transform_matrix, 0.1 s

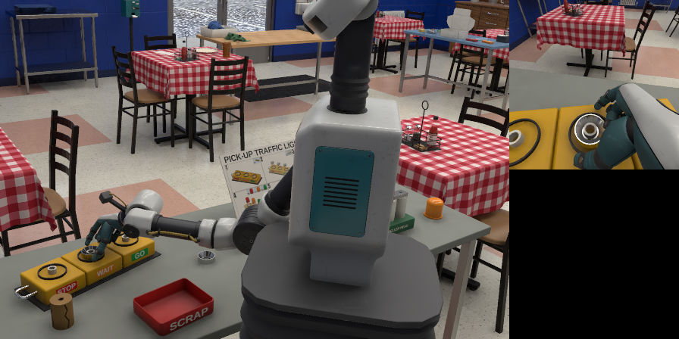R 638 -296 70, 45 35 -82, 62 -79 0, 51, tips 15 2 124, 15 92 125, 6 43 70, -10 41 62, -22 39 55. Base. Camera -22 951 854, 16 -92 -37, -98 -19 4
matrix: 0.644 0.615 0.455 0.638 0.505 -0.788 0.352 -0.296 0.575 0.003 -0.818 0.070; gripper: 0.051; thumb: 0.015 0.002 0.124; index: 0.015 0.092 0.125; middle: 0.006 0.043 0.070; ring: -0.010 0.041 0.062; little: -0.022 0.039 0.055
base: 0.000 0.000 0.000

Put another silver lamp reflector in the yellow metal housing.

matrix: 0.644 0.615 0.455 0.638 0.506 -0.788 0.351 -0.296 0.575 0.005 -0.818 0.071; gripper: 0.046; thumb: 0.015 0.004 0.124; index: 0.015 0.089 0.125; middle: 0.006 0.043 0.074; ring: -0.010 0.041 0.063; little: -0.022 0.039 0.058
